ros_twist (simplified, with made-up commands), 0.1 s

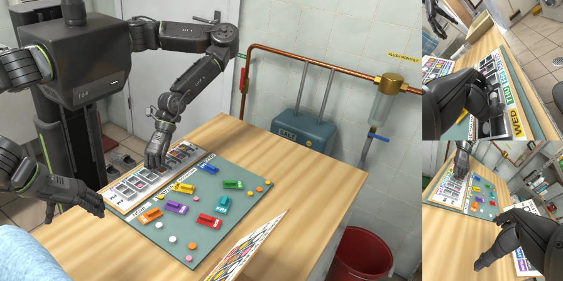R 465 -345 160, 0 0 -100, 50 87 0, 81, tips 13 -10 103, 18 89 104, 3 90 105, -11 90 102, -24 88 86. L 361 -14 29, 0 0 -100, -26 97 0, 6, tips 15 -25 91, 16 -51 92, 5 -37 57, -8 -35 51, -18 -33 47. Base. Camera 967 -589 699, -47 68 -57, 80 60 5

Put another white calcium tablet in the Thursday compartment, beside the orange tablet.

right_twist: {linear: {x: 0.000, y: 0.000, z: 0.000}, angular: {x: 0.00, y: 0.00, z: 0.00}}
right_gripper: {position: 0.081}
right_thumb: {thumb_x: 0.000, thumb_y: 0.000, thumb_z: 0.000}
right_index: {index_x: 0.000, index_y: 0.000, index_z: 0.000}
right_middle: {middle_x: 0.000, middle_y: 0.000, middle_z: 0.000}
right_ring: {ring_x: 0.000, ring_y: 0.000, ring_z: 0.000}
right_little: {little_x: 0.000, little_y: 0.000, little_z: 0.000}
left_twist: {linear: {x: 0.000, y: 0.000, z: 0.000}, angular: {x: 0.00, y: 0.00, z: 0.00}}
left_gripper: {position: 0.007}
left_thumb: {thumb_x: 0.010, thumb_y: 0.010, thumb_z: 0.001}
left_index: {index_x: 0.000, index_y: -0.020, index_z: 0.000}
left_middle: {middle_x: 0.000, middle_y: 0.000, middle_z: 0.000}
left_ring: {ring_x: 0.000, ring_y: 0.000, ring_z: 0.000}
left_little: {little_x: 0.000, little_y: 0.000, little_z: 0.000}
cmd_vel: {linear: {x: 0.000, y: 0.000}, angular: {z: 0.00}}
